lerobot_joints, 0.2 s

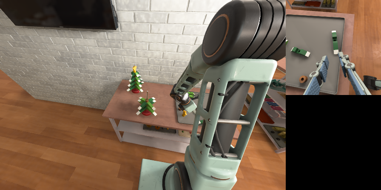R joints -5 23 -1 130 112 -43 129, 427 -155 130, 14 -63 -77, -93 -35 12, 31. Torso joints 308. Base. Camera 0 147 687, 70 11 -71, 15 -99 0
{"j1.pos": -4.6, "j2.pos": 22.8, "j3.pos": -1.5, "j4.pos": 130.5, "j5.pos": 112.3, "j6.pos": -42.7, "j7.pos": 128.8, "grip.pos": 22, "t1.pos": 308.3, "forward.pos": 0.0, "left.pos": 0.0, "turn_left.pos": 0.0}

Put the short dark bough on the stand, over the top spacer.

{"j1.pos": -1.0, "j2.pos": 26.1, "j3.pos": -6.2, "j4.pos": 129.8, "j5.pos": 104.9, "j6.pos": -35.8, "j7.pos": 136.6, "grip.pos": 22, "t1.pos": 308.3, "forward.pos": -0.1, "left.pos": 0.2, "turn_left.pos": 0.0}
